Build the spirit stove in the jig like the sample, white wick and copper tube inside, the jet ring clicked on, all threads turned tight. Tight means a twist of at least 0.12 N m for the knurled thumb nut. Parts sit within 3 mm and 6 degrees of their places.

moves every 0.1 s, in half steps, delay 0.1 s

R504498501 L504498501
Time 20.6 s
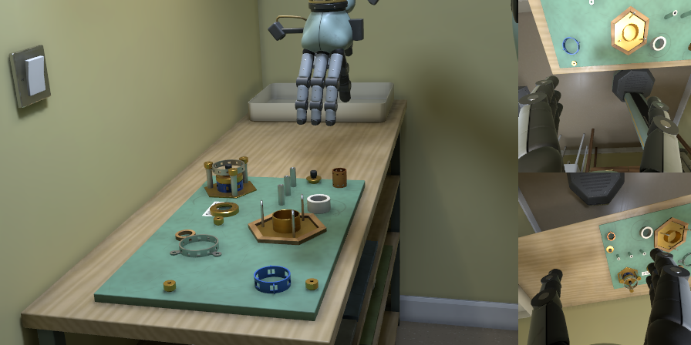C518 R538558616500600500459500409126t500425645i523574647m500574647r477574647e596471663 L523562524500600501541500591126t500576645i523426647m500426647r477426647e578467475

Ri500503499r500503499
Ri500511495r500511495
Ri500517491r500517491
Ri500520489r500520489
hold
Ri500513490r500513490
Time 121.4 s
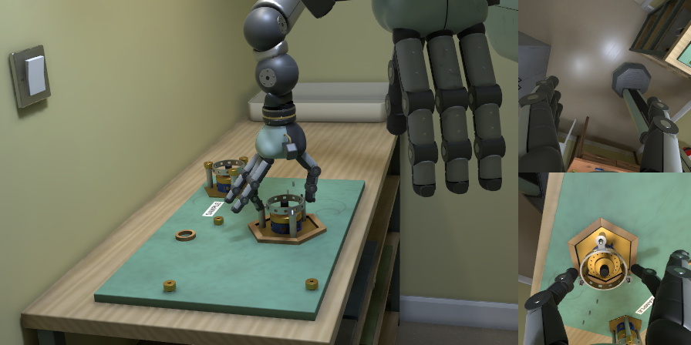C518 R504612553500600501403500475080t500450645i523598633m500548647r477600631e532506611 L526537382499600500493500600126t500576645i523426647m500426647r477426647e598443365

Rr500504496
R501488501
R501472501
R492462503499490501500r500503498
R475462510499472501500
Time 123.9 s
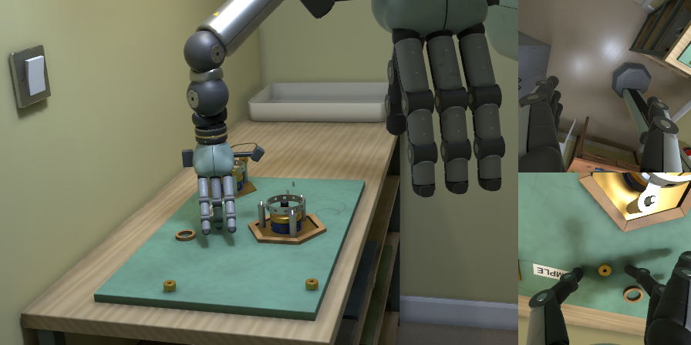C518 R472622564500600500507500400059t500460645i523602629m500536647r477603629e522507599 L526537382499600500493500600126t500576645i523426647m500426647r477426647e598442365

Rt500511500m500495500
Rt500511500m500495500
Rt500504499i500499500m500494499r500499501
Rt500501500i500500499m500498500r500500501
Rt500503500m500496500
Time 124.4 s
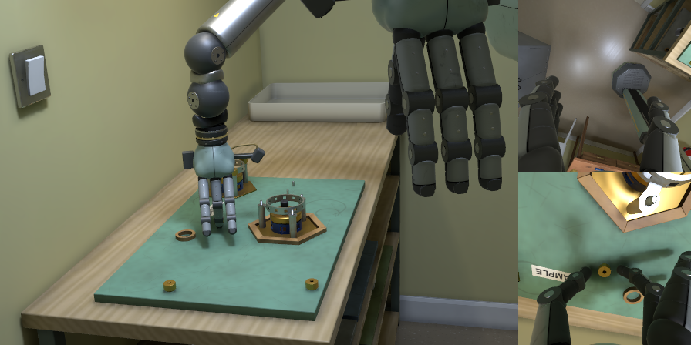C518 R472623564500600500507500400036t500472645i523602630m500525647r477603629e522507599 L526537382499600500493500600126t500576645i523426647m500426647r477426647e598442365

R501500501t500505500m500496500
Rm500495500
Rt500505500m500495500
Rt500505500i500504496m500495500r500501499
Rt500505500m500495500
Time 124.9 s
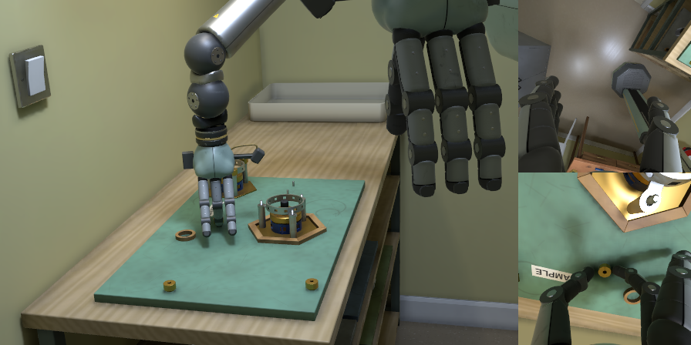C518 R472623564500600500507500400026t500476645i523598633m500519647r477601630e522507599 L526537382499600500493500600126t500576645i523426647m500426647r477426647e598442365

Rt500505500m500495500
Rt500505500m500495500
Rt500501500m500499500
Rt500504498i500503497m500494497r500501499
Rt500507497i500501500m500489495r500498502
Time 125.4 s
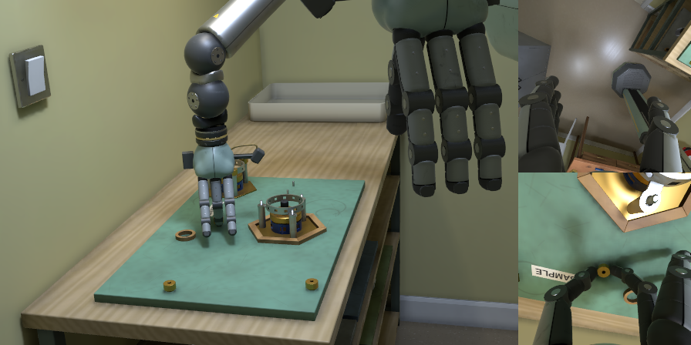C518 R472623564500600500507500400017t500480645i523598633m500515647r477601631e522507599 L526537382499600500493500600126t500576645i523426647m500426647r477426647e598442365

Rt500508497i500497503m500486494r500494505
R503492500i500495504m500488495r500492506
R504478498t500508497i500494505m500487495r500492506
R515460495i500493505r500494504
R533444487500504500500r500493504e515466522
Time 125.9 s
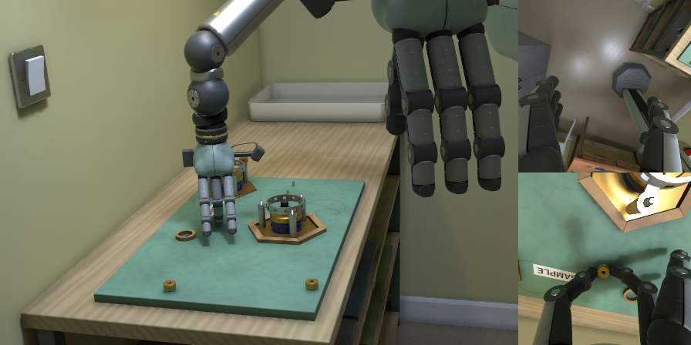C518 R472621564500600500507500400015t500481645i523594636m500514646r477593637e522506600 L526537382499600500493500600126t500576645i523426647m500426647r477426647e598442365

R553438480500506500500e519464527
R568442475500506500500i500497502r500493504
R572452473i500497502r500493504
R564468476500504497500
R547490483
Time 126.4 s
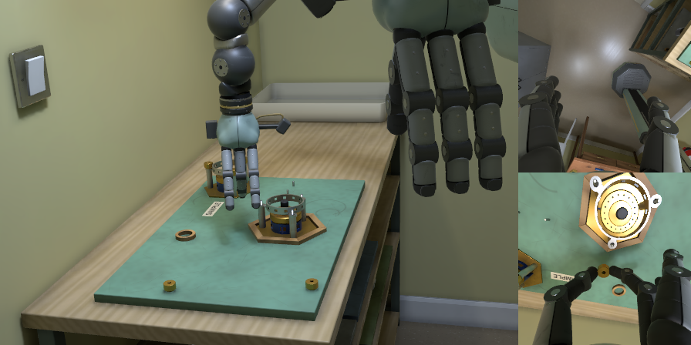C518 R486607559499600500503500400015t500481644i523588641m500514646r477584642e528498608 L526537382499600500493500600126t500576645i523426647m500426647r477426647e598443365

R528510490
R514516496
R506510500
hold
hold
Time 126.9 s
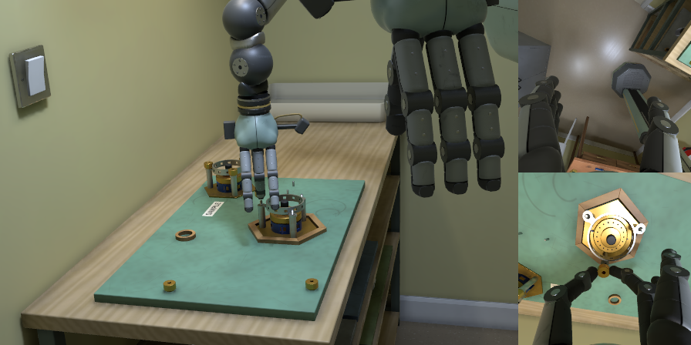C518 R493608556500600500502500400015t500481644i523587642m500514646r477581644e529499609 L526537382499600500493500600126t500576645i523426647m500426647r477426647e598443365

hold
R503500500
R501504499
R501508499
R503508500
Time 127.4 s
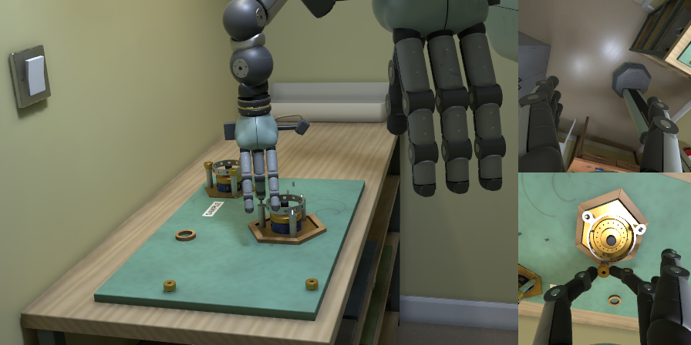C518 R493608556500600500502500400015t500481644i523587642m500514646r477581644e529500609 L526537382499600500493500600126t500576645i523426647m500426647r477426647e598443365

R503506500
R501506501
R501504501
R501502501499506501500
R501500501500534503500e499500499
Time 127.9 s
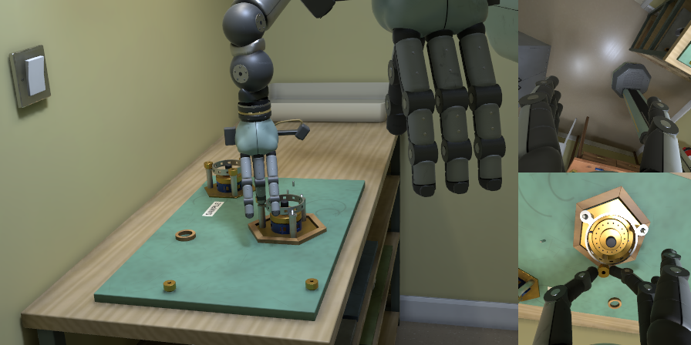C518 R493610556500600500502500400015t500481644i523587642m500514646r477581644e529501608 L526537382499600500493500600126t500576645i523426647m500426647r477426647e598443365

R501500501501564501500
R501500501500578500500
R501500501500574500500
R501500501500546500500
R501500501500516500500
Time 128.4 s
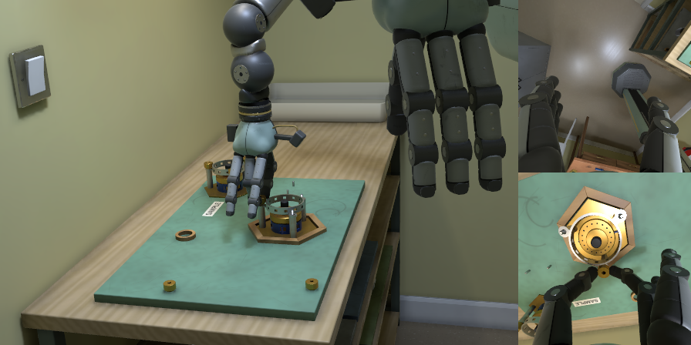C518 R493611556500600500447500415015t500481644i523587642m500514646r477581644e530503609 L526537382499600500493500600126t500576645i523426647m500426647r477426647e598443365

hold
R501498501500500500500
Rt500506498m500491497r500499500
R501500501t500502499m500497499
Rt500499500m500501500r500501500
Rr500501500
Rt500499500
Rt500499500m500501500
Rt500497500m500503500
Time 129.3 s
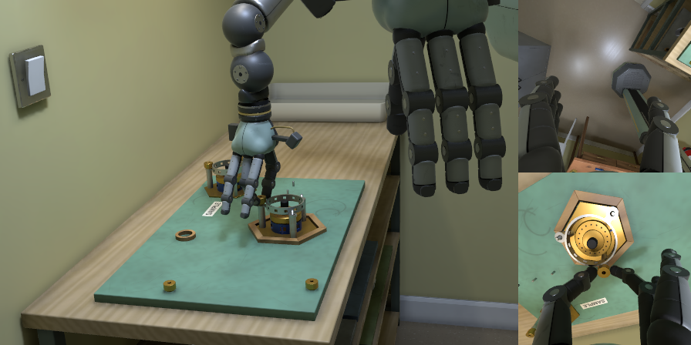C518 R493611556500600500445500417019t500479645i523587642m500516646r477581644e530503609 L526537382499600500493500600126t500576645i523426647m500426647r477426647e598443365

Rt500496500
Rt500498500i500501499r500501499
R503498500i500508494m500503500r500511493
Rt500501500i500509494r500516490
R501496501i500511492r500516489
R503492503i500510492r500512491
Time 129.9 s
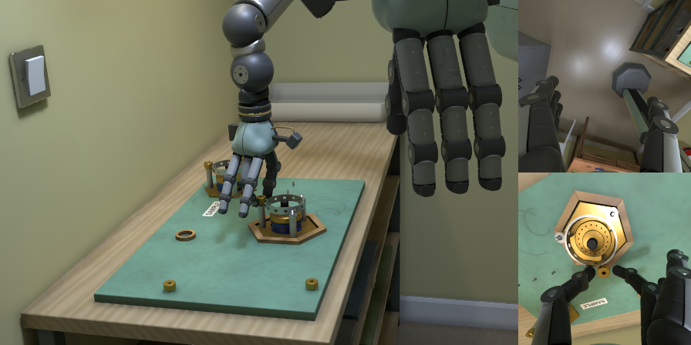C518 R493610556500600500445500417025t500477645i523595635m500520646r477594636e530503609 L526537382499600500493500600126t500576645i523426647m500426647r477426647e598443365

R503488503i500506495m500501500r500507494
R501484501r500505496
R503482500i500504496
R503484500
Ri500502498r500501499
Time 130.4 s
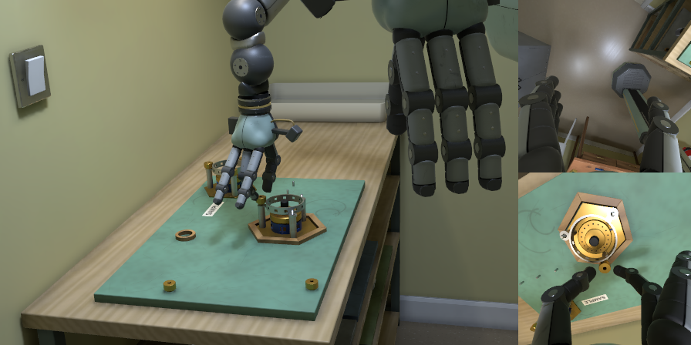C518 R493607556500600500445500416025t500478645i523600632m500521647r477602630e531502610 L526537382499600500493500600126t500576645i523426647m500426647r477426647e598443365

hold
Ri500502498
Ri500504496
R503498500500492500500t500501500i500503497m500498500
R501498499500456500500t500504500m500495500e491488492
R501498499500416500500
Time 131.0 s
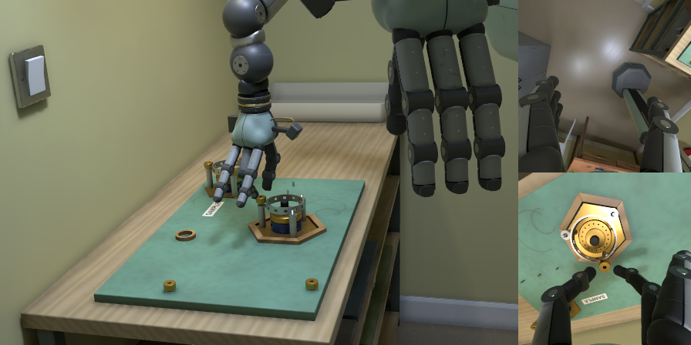C518 R493607556500600500450500413024t500478644i523599633m500520647r477603629e530500610 L526537382499600500493500600126t500576645i523426647m500426647r477426647e598443365

R501498499500396500500t500504500m500495500
R504498501500392500500t500504500m500495500
R503498503499390499500t500504500m500495500e496486496
R503498503499390499500t500504500m500495500
R501498501500392500500t500504500m500495500e491480489
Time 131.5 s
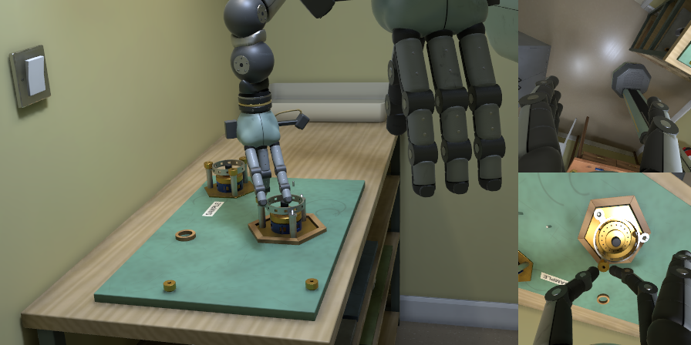C518 R493607556500600500534500406013t500483644i523599633m500514647r477603629e529498609 L526537382499600500493500600126t500576645i523426647m500426647r477426647e598443365

R503500500500392500500t500504501m500495500e496494496
R500498500500392500500t500504501m500495500
R503500503500392500500t500504500m500495500
R503498503500392500500t500505500m500496500
R503498503499390499500t500506500m500497500e501512501
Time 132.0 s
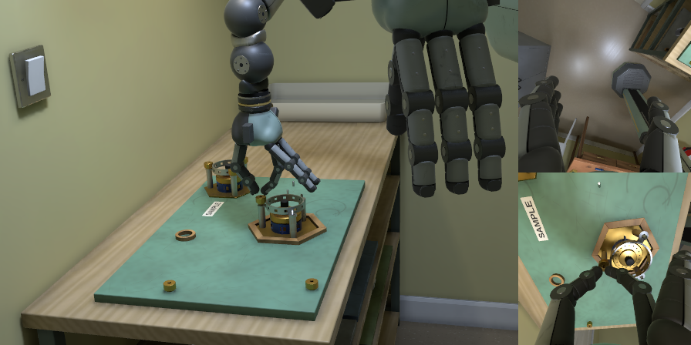C518 R493606556500600500598500479001t500488645i523599633m500507647r477603629e529496608 L526537382499600500493500600126t500576645i523426647m500426647r477426647e598443365

R501498501499392499500t500501499m500498499
R503500503500392500500t500506497i500503498m500489495r500498502
R501498501499392501500t500504498i500499500m500493497r500494505e500498500
R500498500500390500500i500498501
R500498500500392500500i500496503r500495504 L503498500
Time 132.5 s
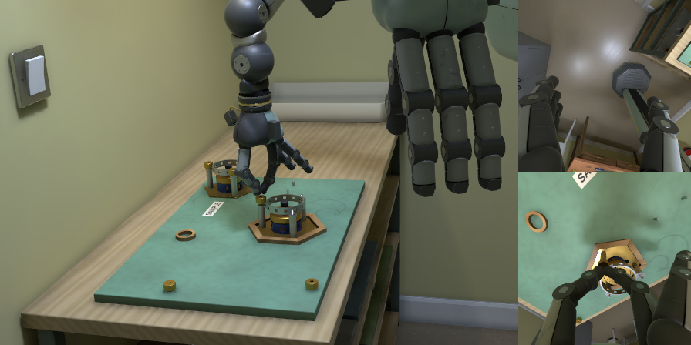C518 R493606557500600500570500572000t500491645i523599632m500505646r477601630e529496609 L526537382499600500493500600126t500576645i523426647m500426647r477426647e598443365

R500498500500392500500i500494504r500495504e497502497
R501500501499392499500t500503499r500494504e503510505
R501500501499392499500i500495503m500495498
R501498501500392500500
R500496500500400500500i500499501r500498501
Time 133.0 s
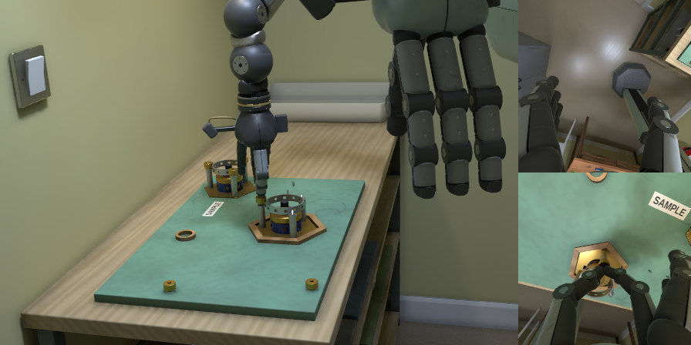C518 R493607557500600500476500597000t500491645i523592637m500505647r477592637e529497609 L526537382499600500493500600126t500576645i523426647m500426647r477426647e598443365

R503498500500438500500
R503500500500478500500
Ri500499501
Rt500502499
R501498501i500506496r500506496
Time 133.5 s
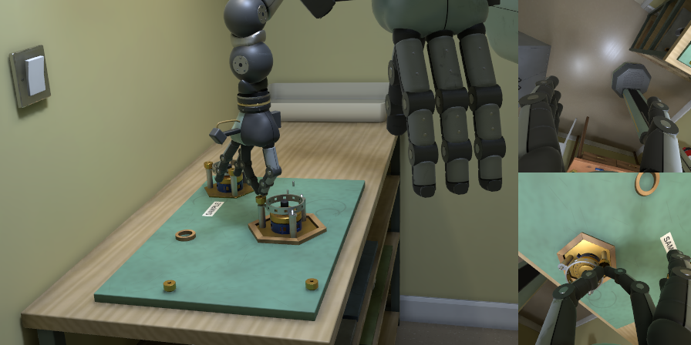C518 R493607556500600500434500575000t500491645i523591638m500505647r477590638e528495608 L526537382499600500493500600126t500576645i523426647m500426647r477426647e598443365

Rt500503499i500511492r500511492
hold
Ri500507494r500509493
Rt500504499i500504496m500494498
Ri500504496
hold
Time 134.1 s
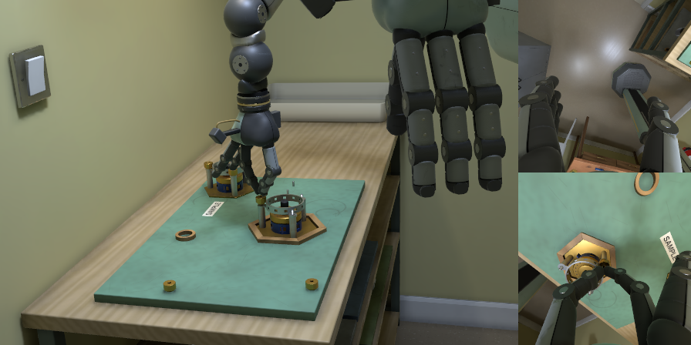C518 R493606556500600500434500575000t500491645i523603629m500505647r477604628e529495608 L526537382499600500493500600126t500576645i523426647m500426647r477426647e598443365

Ri500504496r500501499
Ri500504496m500494497
Rr500501499
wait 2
R501508501
R501516501500508500500
R501512501500548500500
R501510501500592500500e500512503
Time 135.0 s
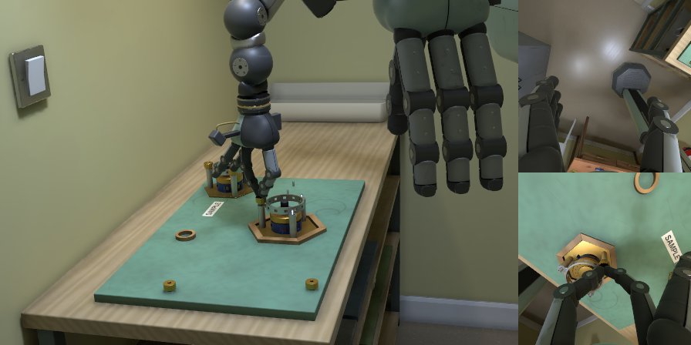C518 R493607556500600500439500579000t500492645i523604628m500505647r477604628e528496608 L526537381499600500493500600126t500576645i523426647m500426647r477426647e598443365

R503510503500612500500t500503499
R503510503501616501500
R503510503501618501500
R504510501501620501500
R504510501500620500500e500516500
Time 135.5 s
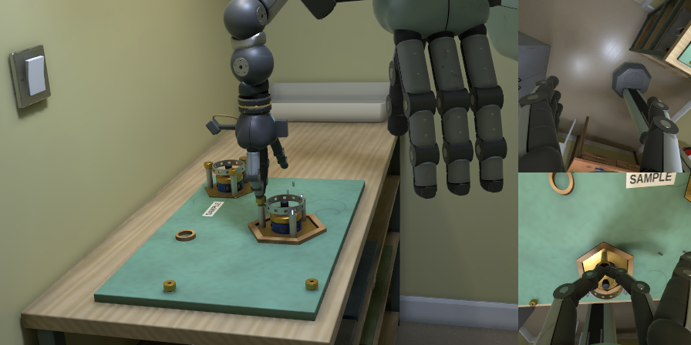C518 R493608556499600500537500593000t500492645i523604628m500506647r477604628e530500609 L526537381499600500493499600126t500576645i523426647m500426647r477426647e598443365

R504510501500618500500e500510500
R506510500501618499500
R506510500501618499500
R506510500500618500500
R506510500500618500500
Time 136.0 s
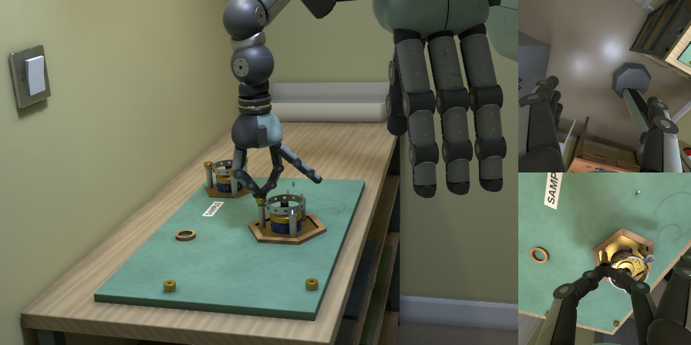C518 R493608556499600500600501510000t500492645i523604628m500505646r477604628e531503610 L526537381499600500493500600126t500576645i523426647m500426647r477426647e598443365

R506510500500618500500e498516496
R504510501500618500500e497514495
R506510500499616499500t500503499e498516496
R506510500499616499500e500518497
R504510501499618499500e500518497
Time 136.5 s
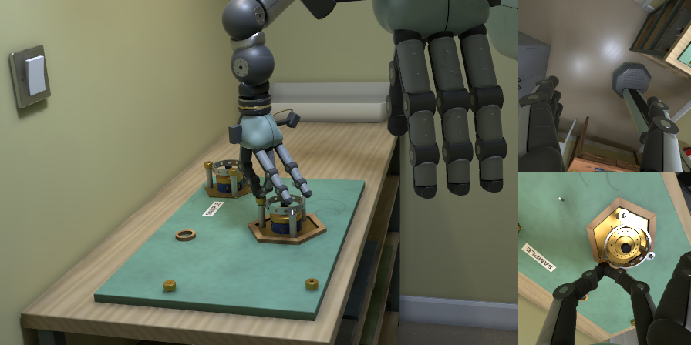C518 R493608556499600500554501416000t500491645i523604628m500505646r477604628e532506611 L526537381499600500493499600126t500576645i523426647m500426647r477426647e598442365

R504510501499618499500e500518497
R506510500499618499500e500518497
R506510500499618499500e501516499
R506510500500618500500e501516499
R506510500500618500500e503516500
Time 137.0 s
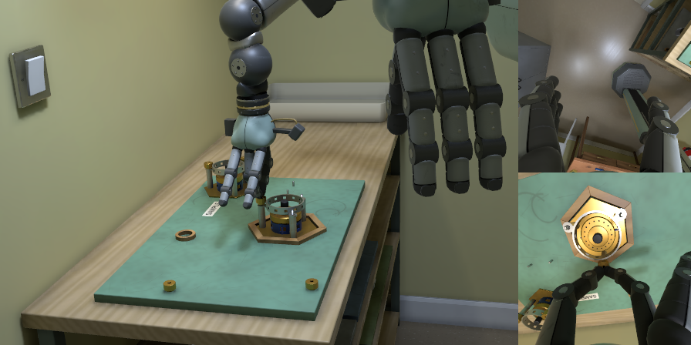C518 R492608556500600501441500419000t500491645i523604628m500505646r477604628e532510611 L526537382499600500493500600126t500576645i523426647m500426647r477426647e598442365

R504510498499616501500e503516500
R504510498499616501500e504516501
R504510498499618501500e504514501
R503510500499610501500
R503510497500570500500
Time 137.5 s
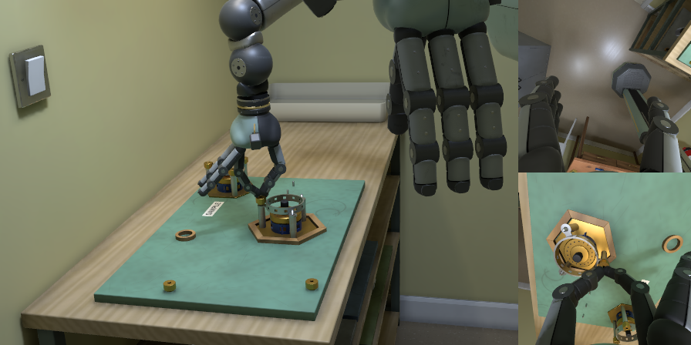C518 R493608557500600500400500503000t500491645i523604628m500505646r477604628e533512611 L526537382499600500493500600126t500576645i523426647m500426647r477426647e598442365

hold
hold
R501508499
hold
R501500499499502501500
R503494497499494501500e496486499
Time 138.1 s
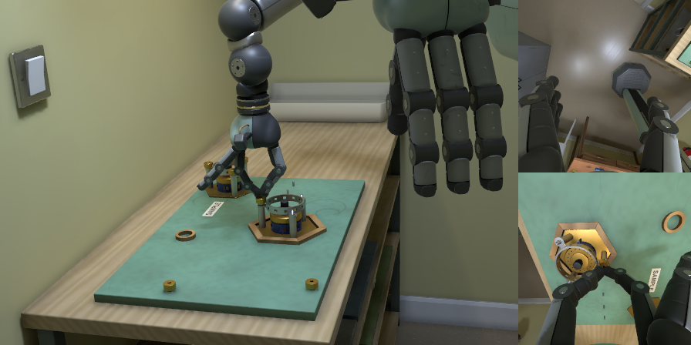C518 R493608557500600500403500523000t500491645i523604628m500505646r477604628e534513611 L526537382499600500493500600126t500576645i523426647m500426647r477426647e598442365

R501492499500452500500e491474498
R501494499500408500500e490480494
R504496498500388500500
R504498498499386499500
R503500500499384499500e494490495
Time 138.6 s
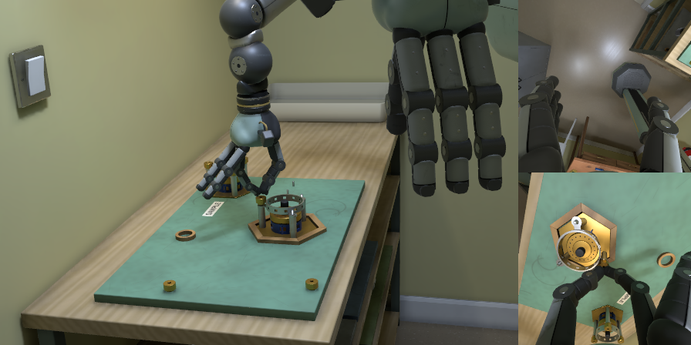C518 R493607556500600500409500458000t500491645i523604628m500505647r477604628e532509611 L526537381499600500493500600126t500576645i523426647m500426647r477426647e598443365

R501500501499386501500
R501498501499384501500
R504500501500386500500e494486498
R503498500500386500500
R503498500501386499500
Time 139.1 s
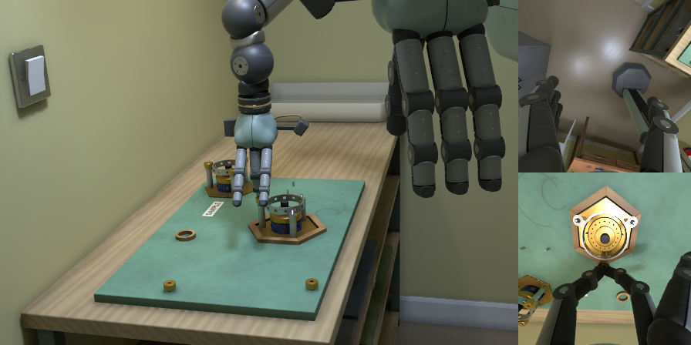C518 R493607556499600500494500400000t500491645i523604628m500505647r477604628e532506611 L526537382499600500493500600126t500576645i523426647m500426647r477426647e598443365

R504498501500386500500
R504498501499386499500e494484495
R503498503499384499500
R501500501500386500500
R503500503500384500500
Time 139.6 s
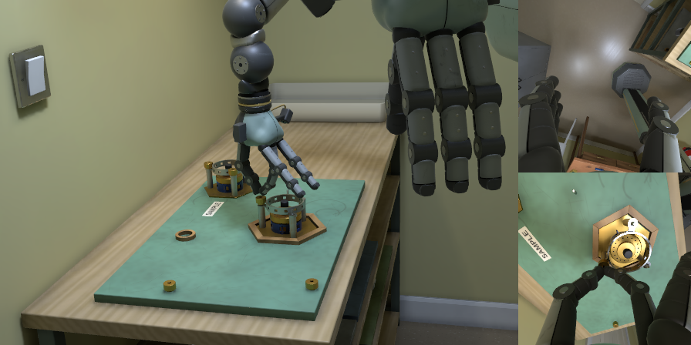C518 R493607556500600500585500448000t500491645i523604628m500505647r477604628e531502610 L526537382499600500493500600126t500576645i523426647m500426647r477426647e598442365

R503498503500384500500
R501498501500386500500
R501498501500386500500
R501500501500386500500
R501500501499384499500
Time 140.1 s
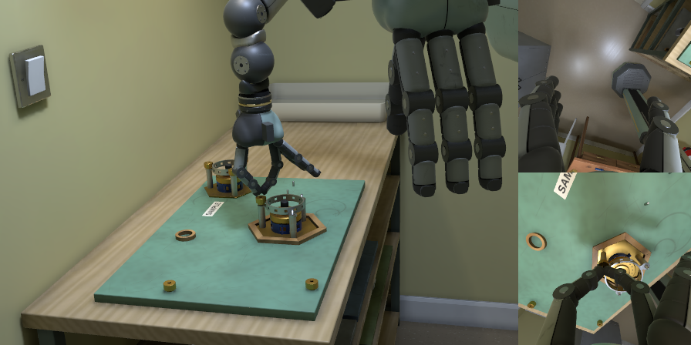C518 R493607556500600500587500550000t500491645i523604628m500505647r477604628e530500610 L526537382499600500493500600126t500576645i523426647m500426647r477426647e598443365

R500498503499384499500e494484495
R499498501500386500500
R500498500500384500500
R501500501500384500500
R500498500497384500500e494482492
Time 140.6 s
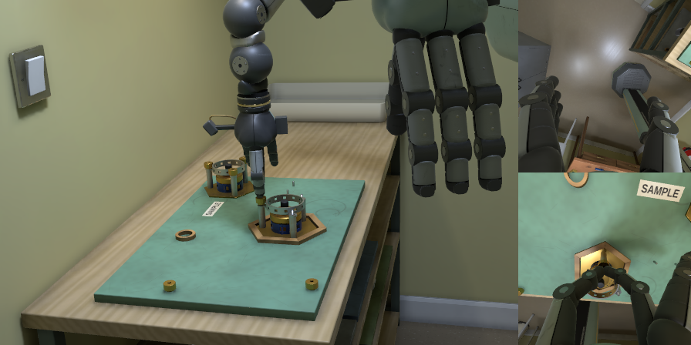C518 R493607557500600500486500599000t500491645i523604628m500505647r477604628e529497608 L526537382499600500493500600126t500576645i523426647m500426647r477426647e598443365

R500498500499392499500
R501498501500432500500
hold
hold
R501498501500500500500
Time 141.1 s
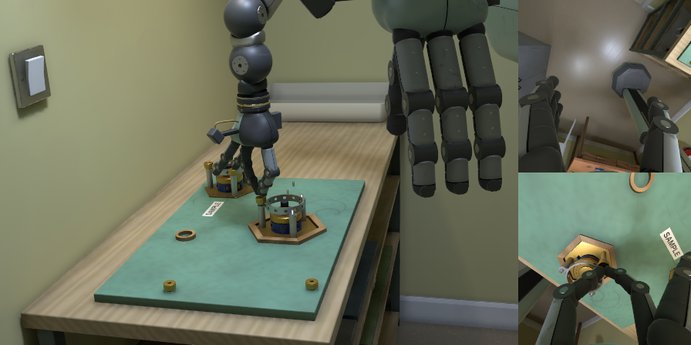C518 R493607557500600500439500579000t500491645i523604628m500505647r477604628e528494607 L526537382499600500493500600126t500576645i523426647m500426647r477426647e598443365

hold
R501500499
R501508499
R501514501500508500500
R503512503500548500500
R503510503501592501500
R506510502500612500500
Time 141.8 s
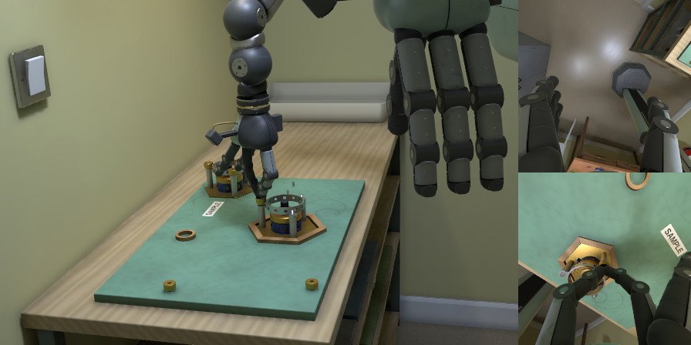C518 R493608556500600500451500587000t500492645i523604628m500505647r477604628e528495607 L526537381499600500493500600126t500576645i523426647m500426647r477426647e598443365

R506510502500616500500e503516505
R506510502500618500500e502514504
R506510500500616500500
R506510500500616500500
R506510500501616499500
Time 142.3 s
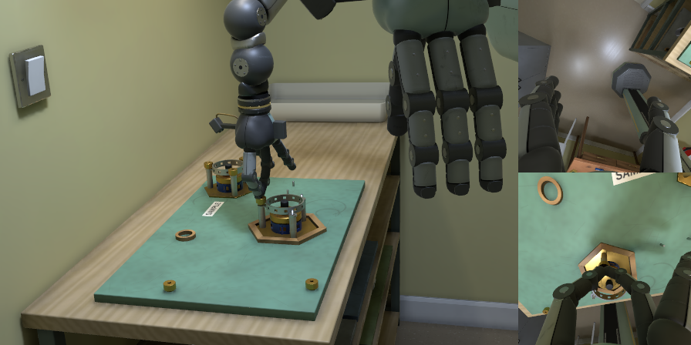C518 R493608556499600500552501585000t500492644i523604627m500506647r477604628e530499609 L526537382499600500493499600126t500576645i523426647m500426647r477426647e598443365

R506510500501616499500e500514500
R505510497500618500500e500512500
R505510497500618500500
R505510497500618500500
R504510498500616500500
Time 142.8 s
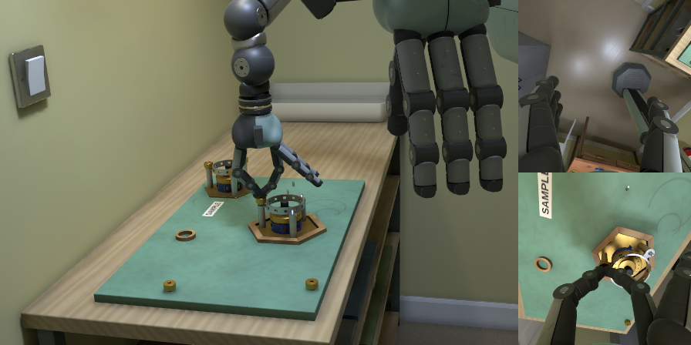C518 R493608556499600500599501484000t500492644i523604627m500505646r477604628e531504610 L526537382499600500493500600126t500576645i523426647m500426647r477426647e598443365

R504510498500616500500
R503510500499618499500e498514496
R501510499499616499500e497512495
R501510499500616500500e498516496
R503510500500618500500e500520497
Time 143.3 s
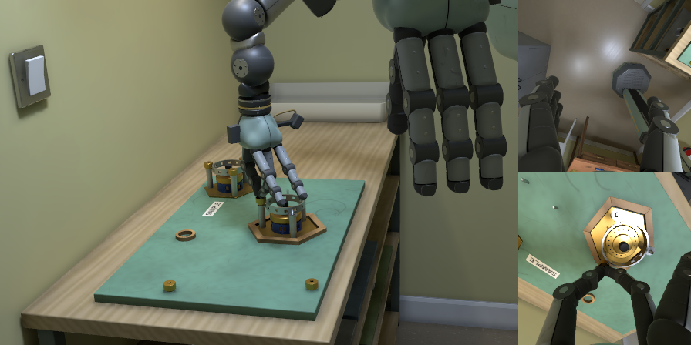C518 R493608556499600500543500410000t500492644i523604627m500505646r477604628e531506611 L526537382499600500493500600126t500576645i523426647m500426647r477426647e598442365

R503510500499618499500e501518499
R503510500497618500500e503516500
R503510500499616501500e503516500
R504510501500616500500e503518500
R503510500500616500500e503518500
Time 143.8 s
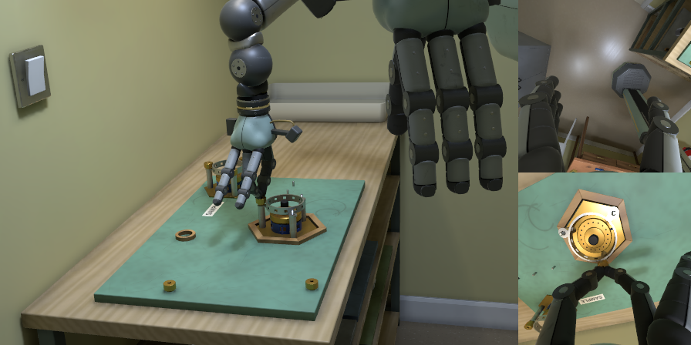C518 R492608556499600500440500420000t500491645i523604627m500505646r477604628e532509611 L526537382499600500493500600126t500576645i523426647m500426647r477426647e598443365

R503510500500616500500e503516500
R504510501499616501500e504512501
R504510498499610501500
R504510498499568501500
R503508497500526500500
